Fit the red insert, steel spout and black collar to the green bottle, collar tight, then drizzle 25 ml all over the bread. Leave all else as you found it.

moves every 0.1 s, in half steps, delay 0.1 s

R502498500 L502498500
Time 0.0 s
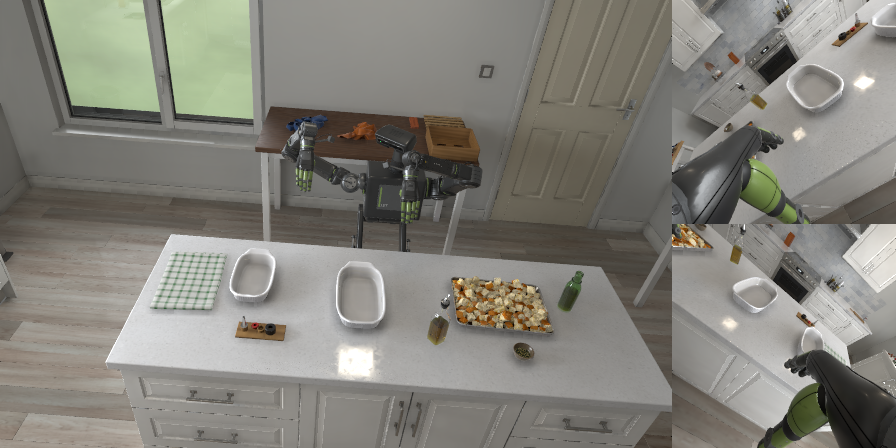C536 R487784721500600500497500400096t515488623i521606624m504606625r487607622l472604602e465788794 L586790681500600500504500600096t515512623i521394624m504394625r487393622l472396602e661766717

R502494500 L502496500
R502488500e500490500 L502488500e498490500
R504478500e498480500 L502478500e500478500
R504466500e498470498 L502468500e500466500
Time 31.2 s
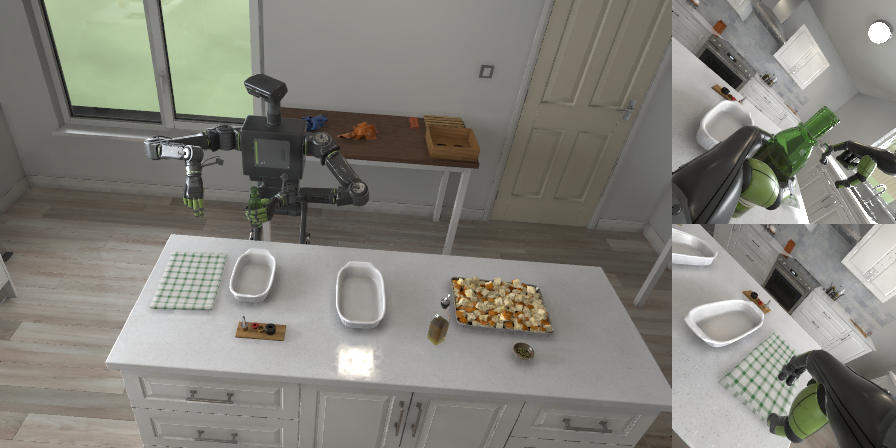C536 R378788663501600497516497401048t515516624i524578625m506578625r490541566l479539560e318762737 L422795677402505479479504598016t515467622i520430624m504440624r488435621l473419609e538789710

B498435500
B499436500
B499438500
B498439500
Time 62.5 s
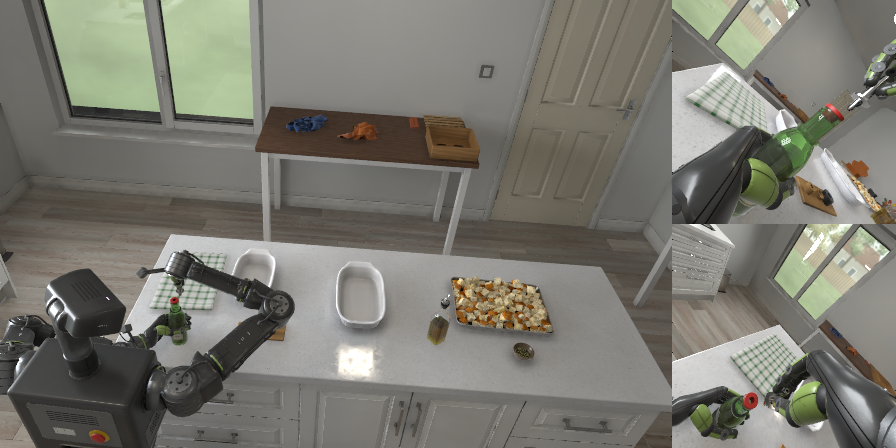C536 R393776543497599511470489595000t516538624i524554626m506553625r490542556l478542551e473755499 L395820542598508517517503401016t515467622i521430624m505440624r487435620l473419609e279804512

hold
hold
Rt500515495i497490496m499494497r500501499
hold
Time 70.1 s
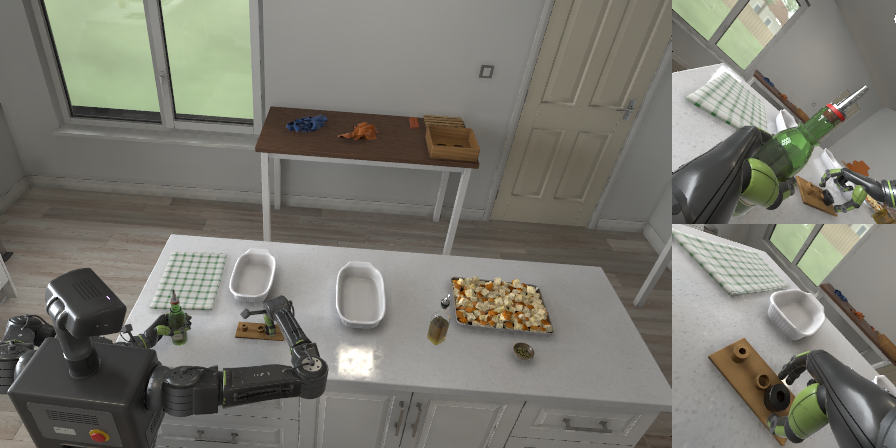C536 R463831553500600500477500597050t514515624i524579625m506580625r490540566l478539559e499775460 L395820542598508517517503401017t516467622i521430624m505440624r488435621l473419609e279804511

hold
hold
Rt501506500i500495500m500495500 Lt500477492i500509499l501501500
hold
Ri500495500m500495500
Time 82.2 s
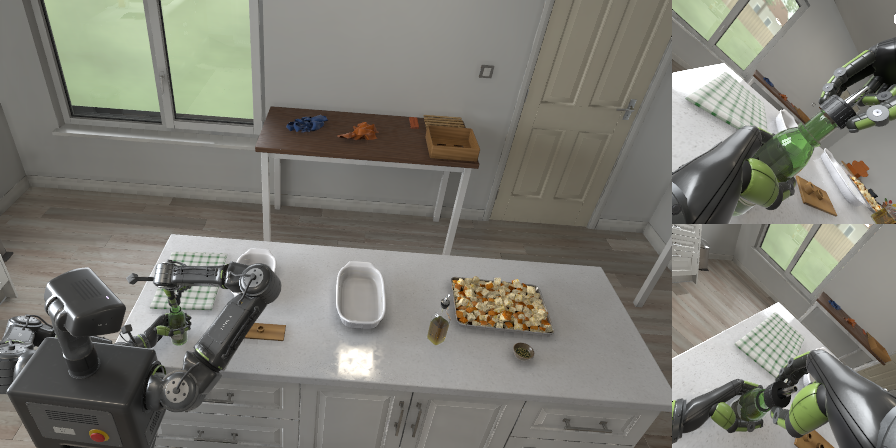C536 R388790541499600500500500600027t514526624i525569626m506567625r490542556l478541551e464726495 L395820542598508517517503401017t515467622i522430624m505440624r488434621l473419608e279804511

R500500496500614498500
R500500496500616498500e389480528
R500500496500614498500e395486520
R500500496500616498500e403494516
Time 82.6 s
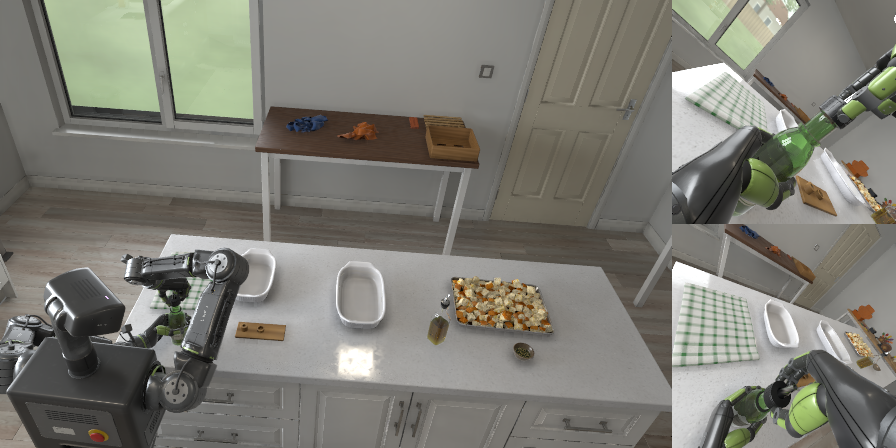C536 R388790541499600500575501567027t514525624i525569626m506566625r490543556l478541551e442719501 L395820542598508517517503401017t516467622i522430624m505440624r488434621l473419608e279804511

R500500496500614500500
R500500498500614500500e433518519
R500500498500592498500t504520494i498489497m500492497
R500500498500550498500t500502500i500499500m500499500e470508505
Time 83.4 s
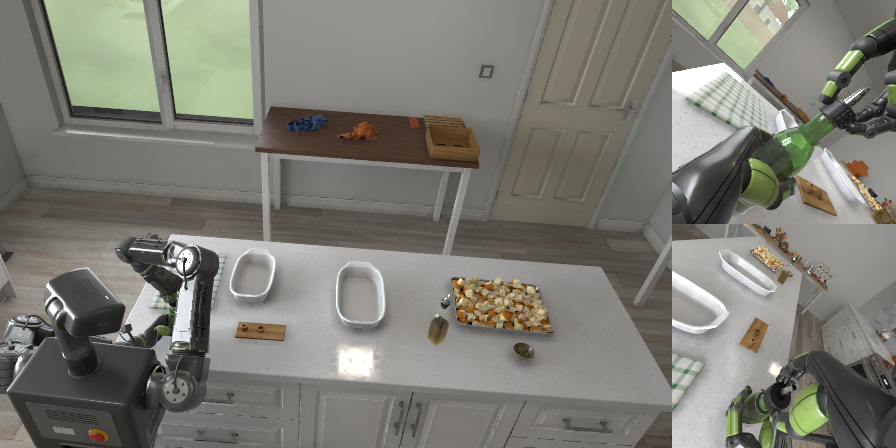C536 R387790540500600500598500480035t513520624i525572626m506569625r490543556l478541551e421721505 L395820542598508517517503401017t516467622i522430624m505440624r488434621l473419608e279804511

R504498498500416500500t501496500r500497505
R504496498500404500500t501500500i499500500r500499506l501499505
R504496498500402500500e559482480
R502496500502404500500r500500504l500500503
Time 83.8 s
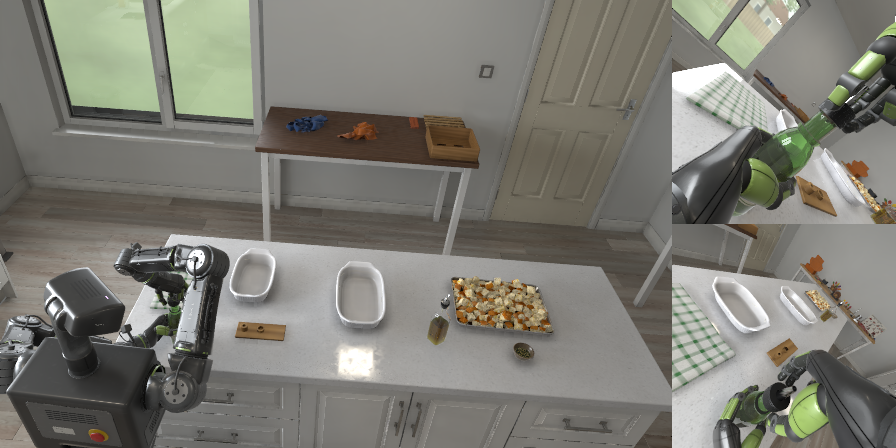C536 R388791541500600500591500540045t515516624i524577626m506576625r490540562l479539556e429718502 L395820542598508517517502401017t516467622i522430624m505440624r488434621l473419608e279804511

R500498500500404500500t500501500l500500502
R502498500500406500500r500500502l500500502e585510481
R502498498500406500500r500500501
R502498498500404500500
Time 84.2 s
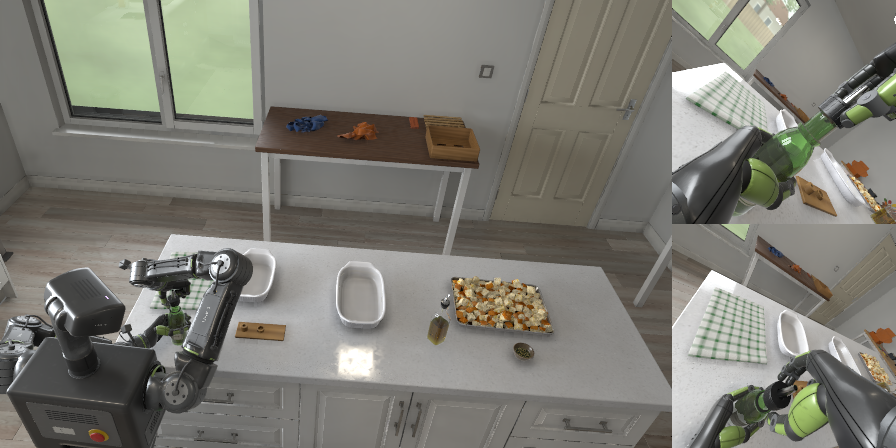C536 R388790541500600500542500591044t515517624i524577626m506576625r490540566l478539559e445717498 L395820542598508517517503401017t516467622i522430624m505440624r488434621l473419608e279804511

R500500498500404500500e593540478
R500500500500404500500
R500498500500408502500t500505500i500494500m500496500
R500498500500414502500e559550486
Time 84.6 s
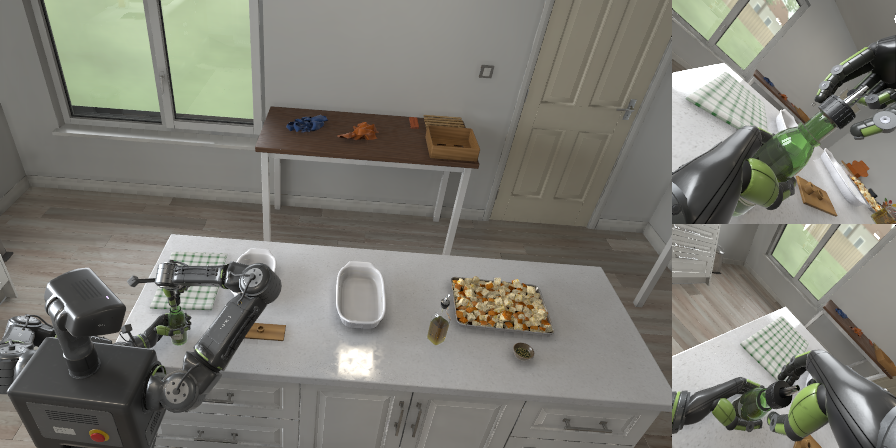C536 R388790541500600500472500596044t515517624i524577626m506576625r490540566l478539559e464725493 L395820542598508517517503401017t516467622i522430624m505440624r488434621l473419608e279804511

R500500500500424500500t500505500i500494500m500496501
R500498500500454500500t500504500i500499500m500496501
Rt500504500m500495500
R498498498500498502500t500504500m500494500
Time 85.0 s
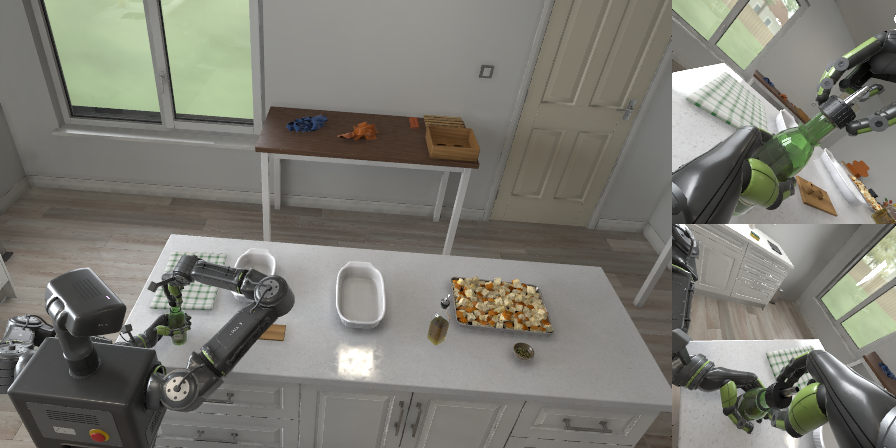C536 R388790542500600501434499575033t515523625i524572626m506570626r490540566l478539559e473734491 L395820542598508517517503401017t516467622i522430624m505440624r488434621l473419608e279804511

Rt500501499i500496499m500498499
Rt501515496i499490498m500493497r500500499l501500499
R500500498500508500500t502528491i498485496m500487494r500500497l501500497
R500498496500538500500t504535487i498482495m500483493
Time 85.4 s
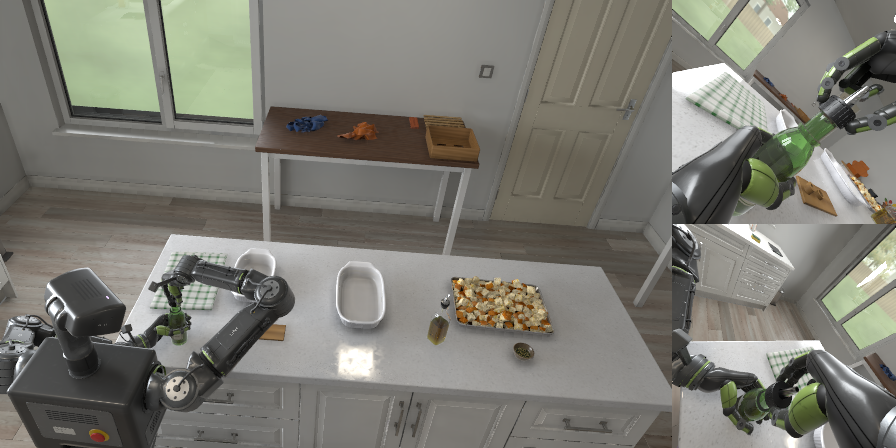C536 R388790542499600501434499575030t515524624i524570625m506568625r490540565l479539559e473734491 L395820542598508517517503401017t516467622i522430624m505440624r488434621l473419608e279804511

R502498496500568500500t504530490i498484496m500486495r500500497l500500497
R500498496500588500500t504525492i498486497m499488496r500500497l500500498e451464520
R500498496498600500500t504528490i497484496m499486495l500500498
R498498496500610500500t504525492i498486496m499487495r500500497l501501498
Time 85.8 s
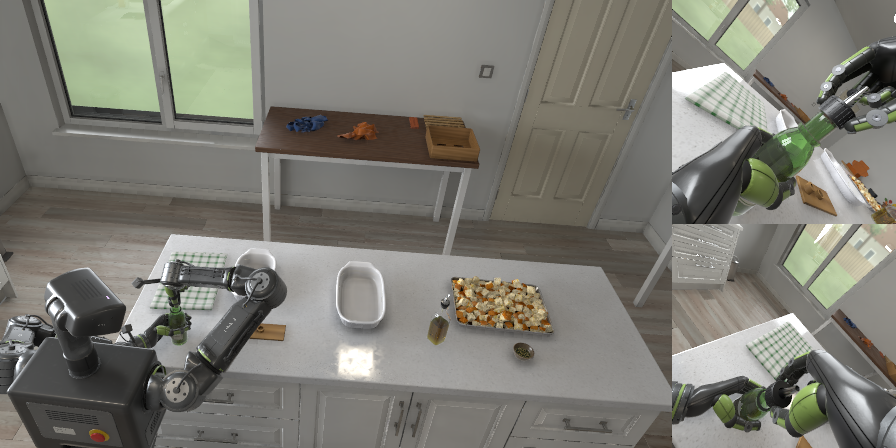C536 R388791541499600500480499598028t514526624i524570626m506568625r490540561l479540555e468728493 L395820542598508517517503401017t516467622i522430624m505440624r488434621l473419608e279804511

R498498498500614498500t504528490i498484495m500486494l501501498e391456532 Lt503477492i498509499m499507497
R498498496500616498500t505532488i498482495m500484494r500501497l500501498
R500498496500614498500t505533487i497481494m500484493l500500498e391480526
R500498496500614500500l500501498e399486520
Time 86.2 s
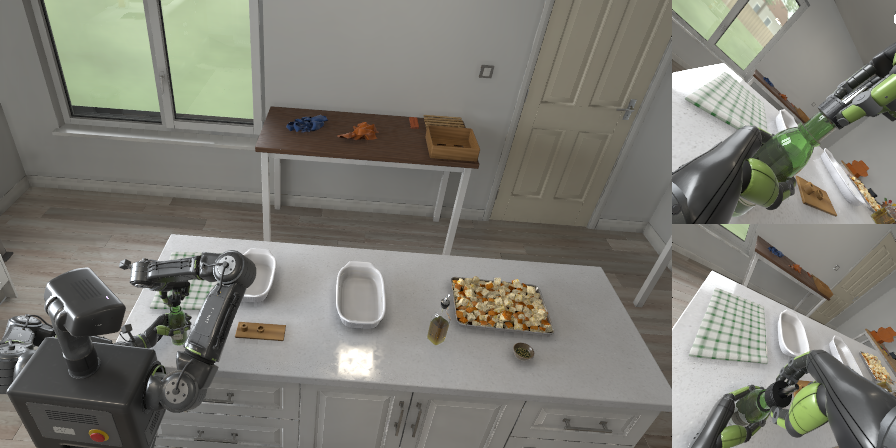C536 R388791541499600500559500581028t515526624i525570626m506568625r490541558l479541553e447720500 L395820542598508517517503401017t516467622i521429624m504440624r488435621l473419608e279804511

R502498496500616500500r499501499l500501499e407494516
R500498496500612500500
R500498496500612498500e435520519
R500498496500590498500t502519494i498490497m500491497
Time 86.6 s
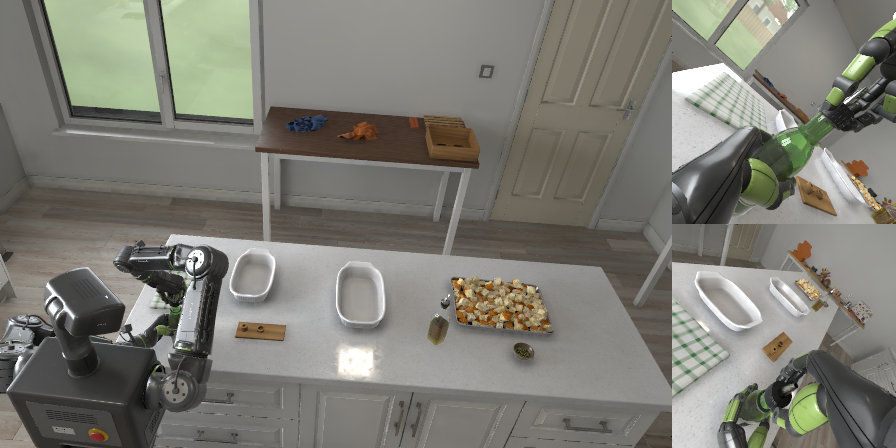C536 R387791540499600500600501509028t515526624i524570625m506567625r490542557l478542551e428720504 L395820542598508517517503401017t516467622i520429624m504440624r488435621l473419608e279804512

R502498498500546500500t500502500i500499500m500499500
Rt500498500i500502500m500502500
Rt500497500i500504500m500504500
R504498496502480500500t500493500i500508500m500508500r500500502l500499501e498486490
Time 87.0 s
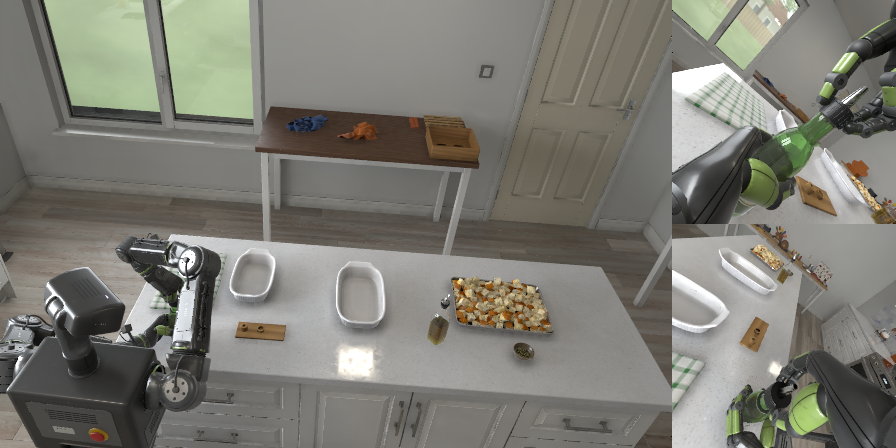C536 R387791540499600500598501478033t515522624i524571626m506569625r490542557l478542551e422722506 L395820542598508517517503401017t516467622i520430624m504440624r488435621l473419608e279804511

R502498498502442500500i500505500l500498504e507468478
R502498498500414500500t500495500r500499506l500499503
R504498498500404498500t500499500r500500504l501499506
R504498498500404500500t500501500r500500502
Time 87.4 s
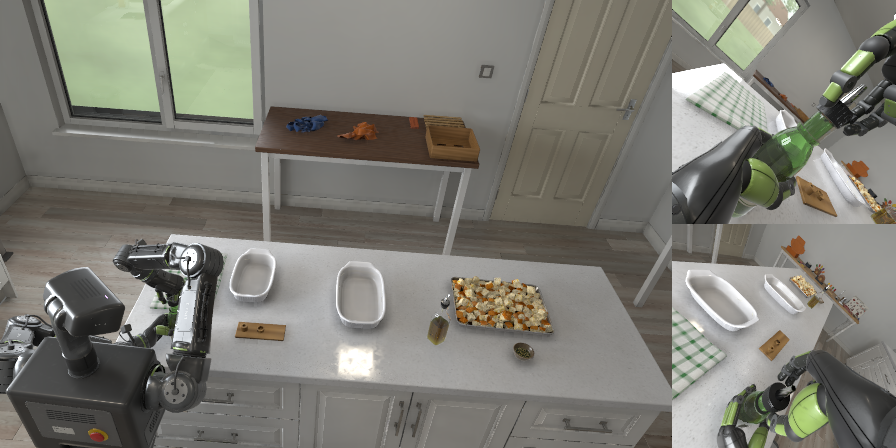C536 R387791540499600500597501523046t515516624i524577625m506576625r490541561l478540555e425717502 L394820542598508517517503401017t516467623i520429624m504440624r488435621l473420608e279804511

R502498500500404500500r500500502 Lt501477492i500510498m501506498l499501500
R502498500500404500500r500500502
R502498498500404500500r500500502l500500501
R502498498500404500500r500500502 Ll500502500
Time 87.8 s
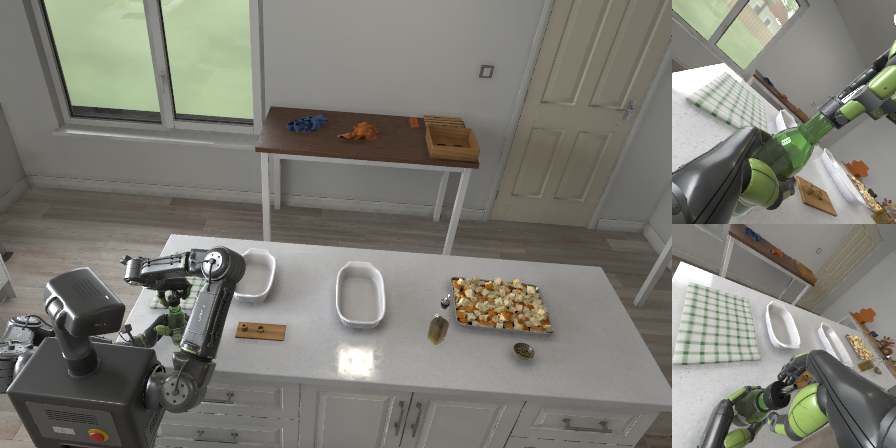C536 R388791541500600500558500582045t515517624i524577625m506576625r490541564l479539559e440716499 L395820542598508517517503401016t516467623i521430624m505440624r488435621l472420608e279804511

R500498500500404500500e593530478
R500498500500406500500r500499501
R500500498500404500500
R500500500500408502500t500505500i500495500m500495500e575550479
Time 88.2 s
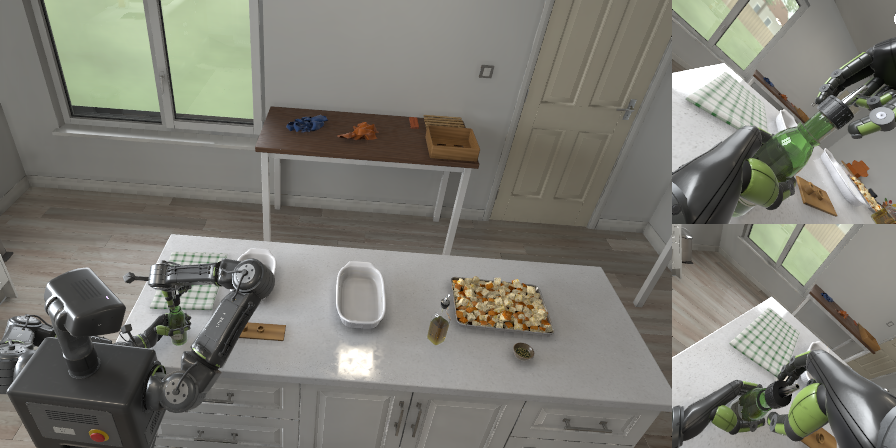C536 R388791541500600500490500599045t515517624i524577625m506576625r490540566l478539559e459722495 L395820542598508517517503401016t516467623i521430624m505440624r488435621l473421608e279804511

R500500500500414502500
R500498500500424500500t500505500i500495500m500495500
R500498500500454500500t500504500i500494500m500495500
Rt500504500i500499500m499500500
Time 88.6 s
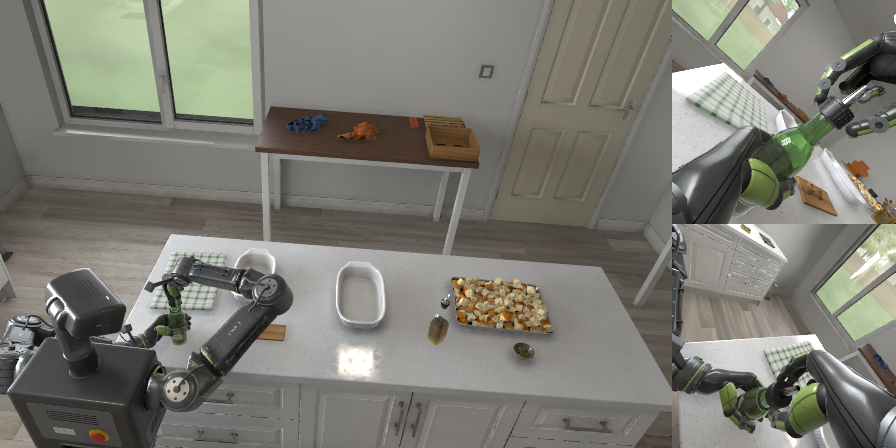C536 R388791542500600501436500577035t515522625i524572626m506571625r490540566l478539559e472733492 L395820542598508517517503401016t515467623i521430624m505440624r488435621l473421608e279804511

R498498498500498502500t500504500m500501500
Rt501507499i499494499m500496499
Rt502519495i498486497m500489497r500501498l501500498
Rt503531488i498480494m499483493r500500497
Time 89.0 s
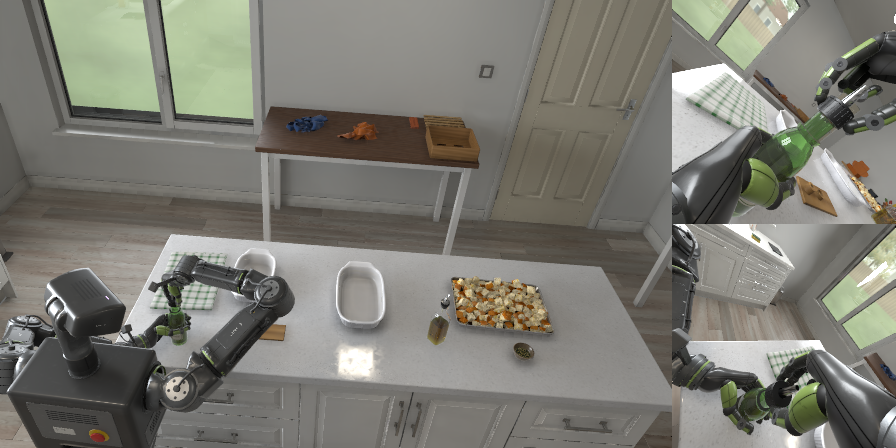C536 R388791542499600501434499575031t515525625i524571626m506569625r490540566l478539559e473734492 L395820542598508517517503401016t515467623i521430624m505440624r488435621l473421608e279804511

Rt503533487i498480494r500500497l501500497
Rt504534487i497479494m500484494r500500497
R500496496r500500497l501500498
Rr500500497l500500498
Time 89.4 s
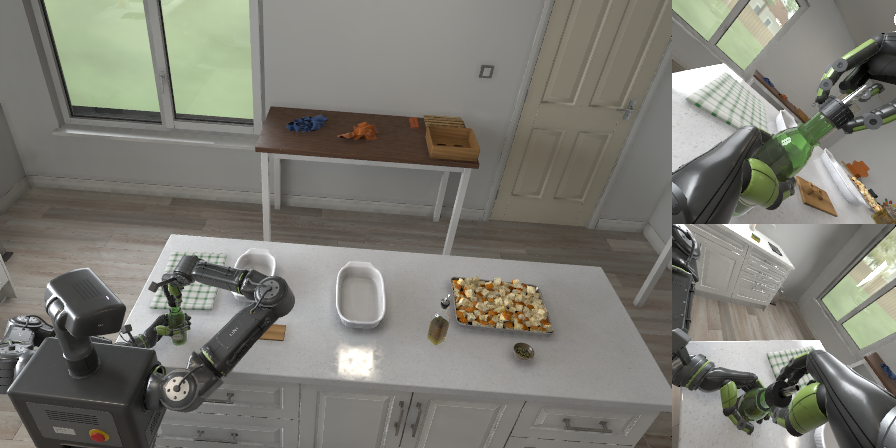C536 R388791542499600501434499575028t515526624i524570626m506567625r490540562l479539556e473734492 L395820542598508517517503402016t515467623i521430624m505440624r488435621l473421608e279804511

Rr500500497l500500498
hold
Rr500501497l500501498
R500496496500522500500
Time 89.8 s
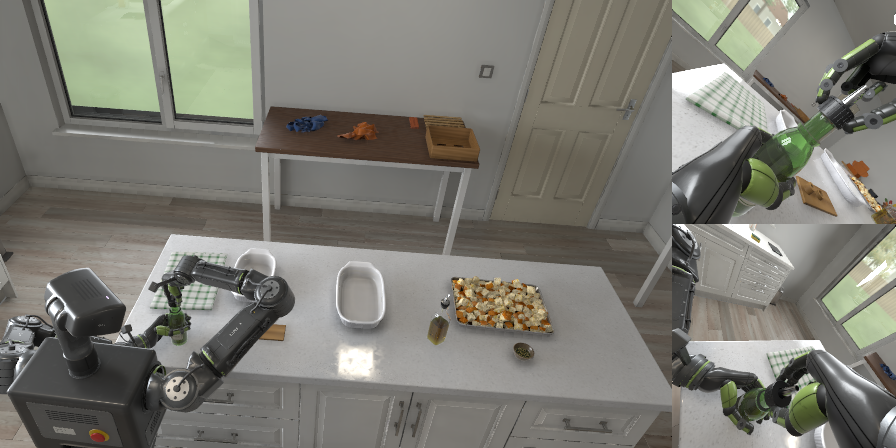C536 R388791542499600501434499575028t515526624i524570626m506567625r490540559l479540554e473734491 L395820542598508517517503402016t515467623i521430624m505440624r488435621l473421608e279804511

R500496496500554500500
R500498496500578498500t505534486r500501499l500501499
R498498496500594500500e439462526
R498496496500608500500
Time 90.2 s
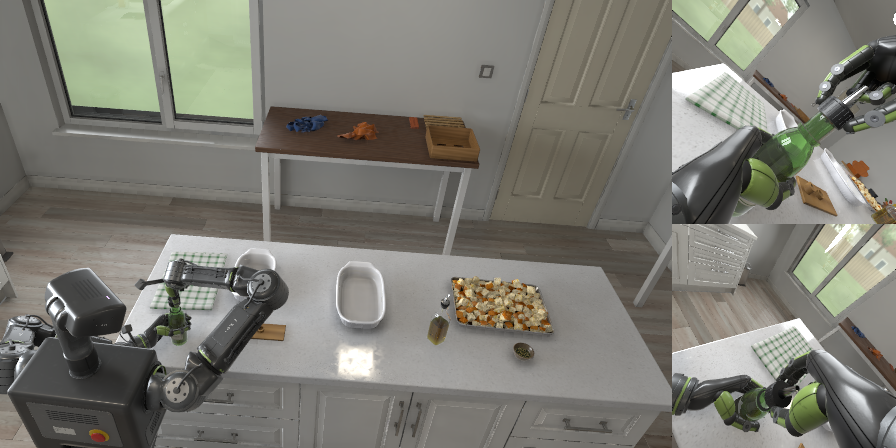C536 R388791541499600500470500595028t514526624i524570626m506567625r490541557l478541552e469729492 L395820542598508517517503401016t515467623i521430624m505440624r488435621l473421608e279804511

R500496496500614500500r499501499l500501499 Lt501477492r500505499l501502500
R500496496500614500500e389460528
R500496496500616498500
R500496496500614498500
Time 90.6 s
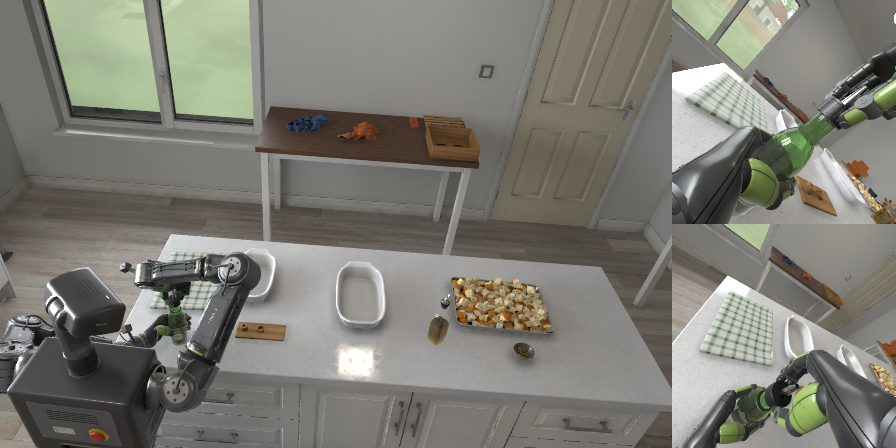C536 R388791541498600500550501587028t514526624i524570626m506568625r490542556l478542551e450721499 L395820542598508517517503401016t515467623i521430624m505440624r488435621l473421608e279804511

R500498496500614498500e401492518
R500498498500614498500
R500496496502614500500e427512517
R500498496502606500500t505528490i498483495m499487495r500501500
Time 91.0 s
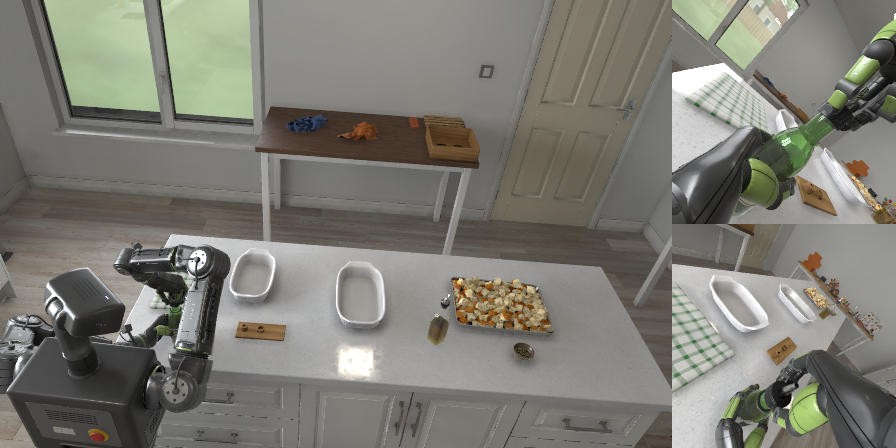C536 R387791540499600500598501519028t514526624i524570626m506567625r490542556l478542551e429719504 L395820542598508517517503401017t515467623i521430624m505440624r488435621l473421608e279804512

R500498498500568500500t502511498i499494499m500495499
R502496498500526500500t500499500i500501500m500501500r500499500
Rt500498500i500503500m500503500r500499500
R504498496500494500500t500497500i500505500m500505500
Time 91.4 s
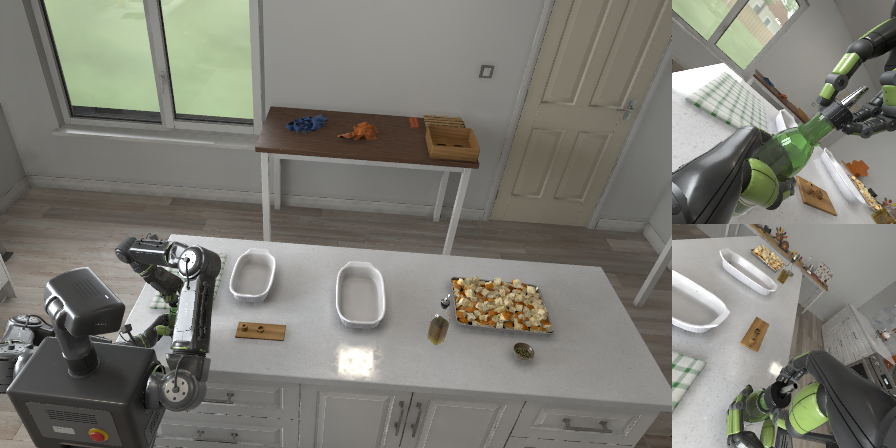C536 R387791540499600501598501478031t514523625i524571626m506568625r490542556l478542551e422723506 L395820542598508517517503401016t515467623i521430624m505440624r488435621l473421608e279804511

R502498498500462500500t500492500i500508500m500509500r500499502l500500502e499476482
R502498500500426500500t501492499i499504499m500506500r500499506l501498505e513462471
R504498498500408500500t501495500r500499505l501497506
R504498498500404500500t501500500i500499500l500499503e562490488
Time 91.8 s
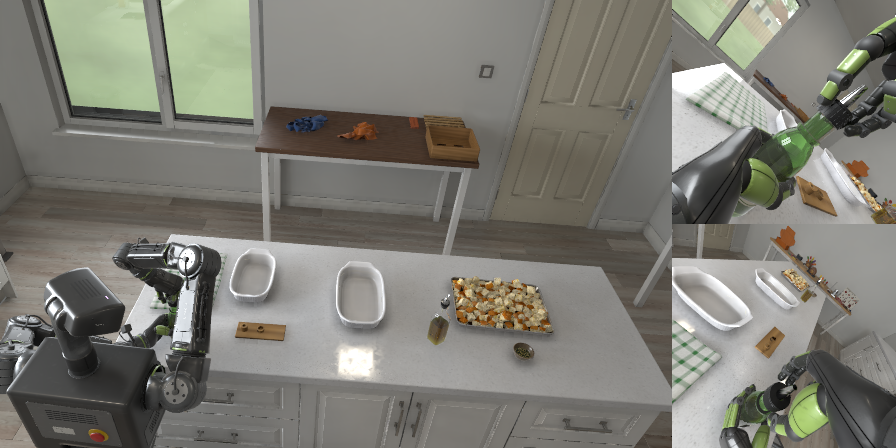C536 R387791541499600500599500514046t515516624i524577625m506576625r490541560l478541554e423718503 L394820542598508517517503401016t515467623i521430624m505440624r488435621l473421608e279804511

R504498500500402500500t500502500r500500502l500500502
R502498500500404500500r500500502l500500502
R502498498502404500500r500500502
R502498498502406500500r500500502e587510480
